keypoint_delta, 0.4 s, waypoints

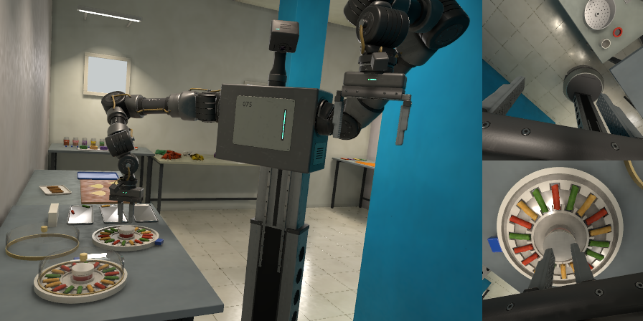R -386 429 1333, 0 100 0, -100 0 2, 26. L 253 23 743, 0 100 0, -87 0 49, 110. Base. Camera 509, 1 13 99, 100 -9 0

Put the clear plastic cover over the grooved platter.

R363478414512499504494499525 L501501499500499501500500501 B500500500
